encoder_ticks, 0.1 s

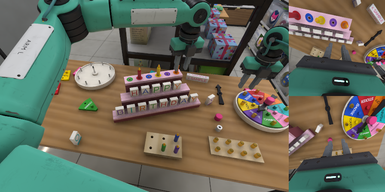R joints 91 40 -87 85 -90 94 -141, 670 -251 980, 0 -1 -100, 10 -100 0, 30. L joints 104 17 -98 82 103 -89 94, 637 28 1035, 1 2 -100, 50 -87 -1, 30. Torso joints 599. Base. Camera 132 24 1388, 64 21 -74, 31 -95 0
3083,2507,1063,3013,1025,3121,442,30,3234,2241,935,2977,3216,1035,3114,30,599,0,0,2048

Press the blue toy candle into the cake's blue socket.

3083,2506,1062,3012,1025,3121,442,30,3231,2258,943,3088,3212,1048,3208,30,599,0,0,2048
